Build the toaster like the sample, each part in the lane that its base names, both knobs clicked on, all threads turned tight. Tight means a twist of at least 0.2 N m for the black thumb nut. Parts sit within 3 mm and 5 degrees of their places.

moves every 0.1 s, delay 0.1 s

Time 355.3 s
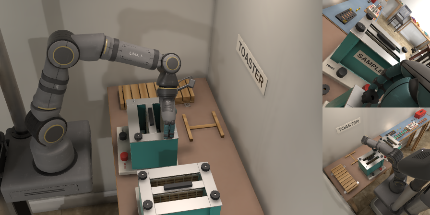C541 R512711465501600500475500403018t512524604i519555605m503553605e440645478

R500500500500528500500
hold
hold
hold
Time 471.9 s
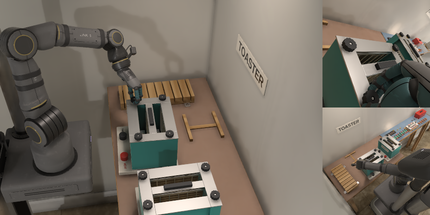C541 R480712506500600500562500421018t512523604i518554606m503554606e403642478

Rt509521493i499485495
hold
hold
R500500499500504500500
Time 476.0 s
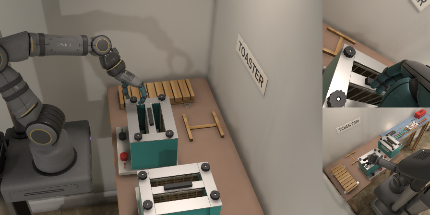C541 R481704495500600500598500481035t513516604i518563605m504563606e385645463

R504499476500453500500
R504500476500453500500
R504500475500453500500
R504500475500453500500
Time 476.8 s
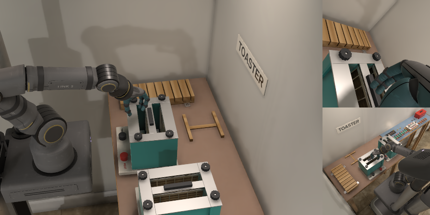C541 R483703479500600500560500580035t513516604i518563605m504563606e396648433

R504500476500453500500e540504474
R504500476499453500500e543504478
R504500477499453500500e544506480
R504500477500453500500
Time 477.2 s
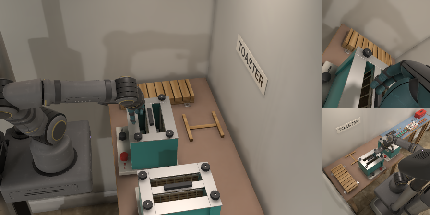C541 R485703471500600500510500600035t513516604i518563605m504563606e410649425

R504500477500453500500
R504500477500453500500
R503500479500456500500
R503502483499464500500
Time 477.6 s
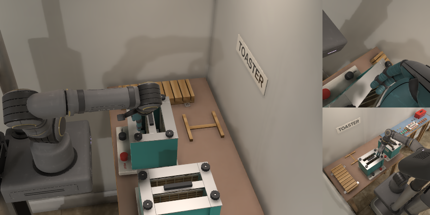C541 R486703464500600501457499590035t513516604i518563605m504563606e425654420

R502504488499474500500
R501504493499485500500
hold
hold
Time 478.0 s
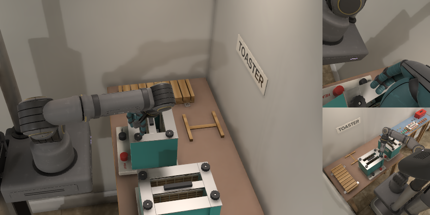C541 R487704461500600500436500577035t513516604i518563605m504563606e431656419

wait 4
R501500501
hold
hold
hold
R500508499t500501500i500499500m500499500
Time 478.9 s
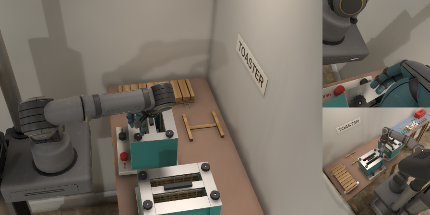C541 R487704461500600500436500577035t513516604i518563605m504563606e432656419

R500517499
R500522499501501500500
R501520499
R501513499
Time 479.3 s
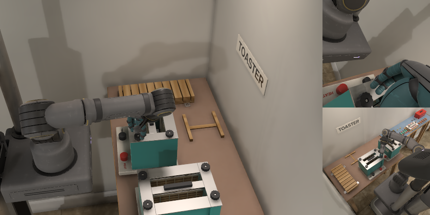C541 R487710461500600500437499578033t513517604i518562605m504562606e432658418

hold
hold
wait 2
R501500500499501500500t500505500i500494500m500494500
R501500500499502500500t500510500i500489500m500489500
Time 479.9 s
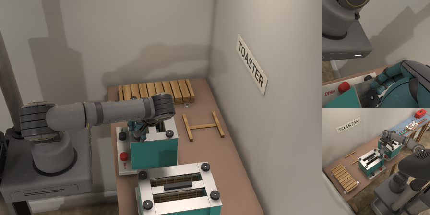C541 R487712460500600500437500578031t513517605i518561605m504561606e432658417

R501500500499503500500t500507499i500495499m500497499
R500500500500504500500t500501500i500498500m500498500
R500500500500504500500t500505499i500494499m500497499
R500500500500505500500t501515496i499487497m500493498
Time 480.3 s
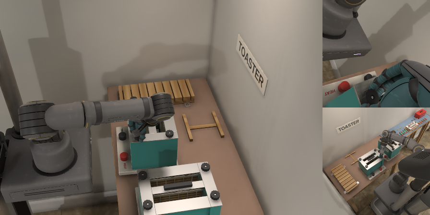C541 R487712460500600500440500580022t513522604i518556606m504556605e431658417

R501500500500509500500t502525491i499482494m500490497
R501500500500515500500t503526490i499482493m500491496
R501499500500521499500t503526490i499481493m500490497
R501499500500526499500m500490496
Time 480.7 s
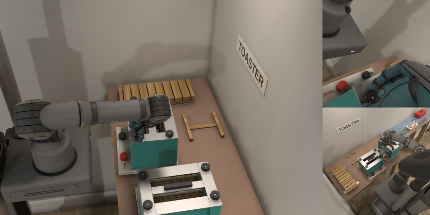C541 R486712460500600500453500588017t511524604i519554605m503554605e427656418

R501499500500528500500i498482493
R502500500500527500500t506525490i497483493m501490496
R503500500500519500500t508524491i497485494
Rt509523491m501491496
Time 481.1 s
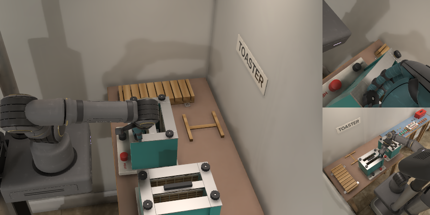C541 R486712460500600499480501598017t508524604i518553605m503554605e419653419

Rt509522492i499486495
hold
R503500500500501500500t509522492
hold
Re499494508
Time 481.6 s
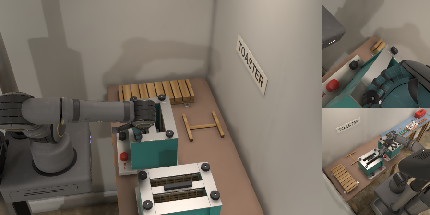C541 R486712461500600500483500599017t510524604i519553605m504554605e419653420

R502499500e499486519
Rt510522492e500480529
Re501477535
Re503478538
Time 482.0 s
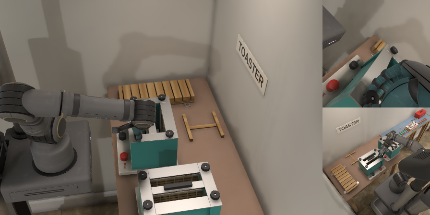C541 R486712461500600500484500599017t511524604i519553605m504554605e418648427

Rt507516495i498490497m500494498e504481537
Rt502505499i499497499m500498499
R502498500t500499500i500501500m500501500
Rt500499500i500501500m500501500
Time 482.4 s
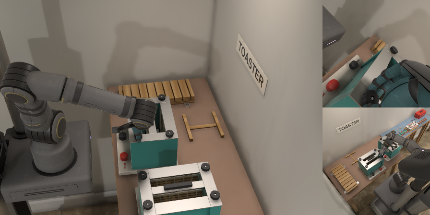C541 R486712461500600500484500599020t510522604i519554606m504555605e419643436

R502495499500501500500t500498500i500502500m500502500
R501483499500503500500t500498500i500502500m500502500
R500471499500508500500t501494500i500506500m500506500
R499467500500521500500t502490500i499512499m500511500
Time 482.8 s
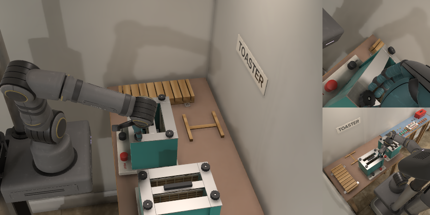C541 R487707460500600499487501599026t510520604i519558606m504558605e417643437

R498471500501534500500t502490500m500510500
R498475500501543500500t501494500i499507500
R498476500501547500500t501497500i499502500
R498476499500548500500
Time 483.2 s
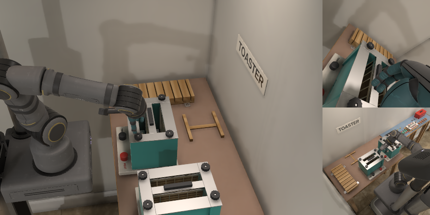C541 R486698460500600500530500595045t512511604i518569605m504568606e403644438

R498477499500548500500
R498477500500548500500
R498477500501548500500
R498477500501548500500e469506537
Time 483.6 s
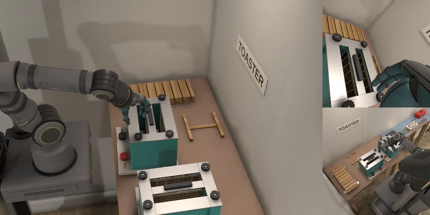C541 R485690460500600499577500564045t512510604i518568605m504568606e389646444

R498478500501545499500e476504547
R499482500500537500500e485502548
R500488500500528500500e493501540
R501494500e497500524
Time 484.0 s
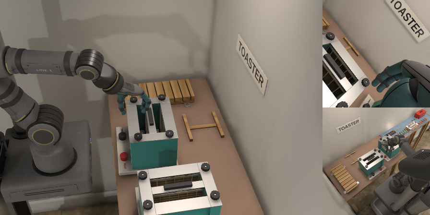C541 R484684460500600500597500523045t512510604i518568605m504568606e382647459

R501497499500507500500
hold
hold
R501500500
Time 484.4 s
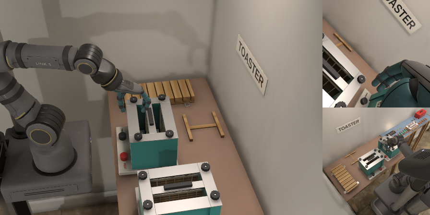C541 R484683460501600500599500517045t512510604i518568605m504568606e382647461

hold
hold
hold
hold
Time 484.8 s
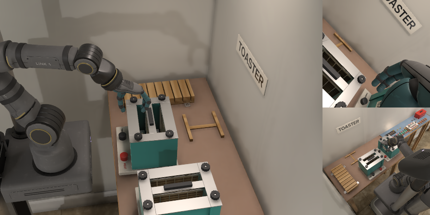C541 R484683460501600500599500517045t512510604i518568605m504568606e382647461

hold
hold
hold
hold
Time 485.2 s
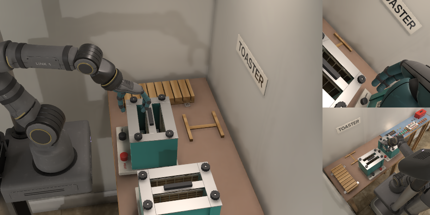C541 R484683460501600500599500517045t512510604i518568605m504568606e382647461

done
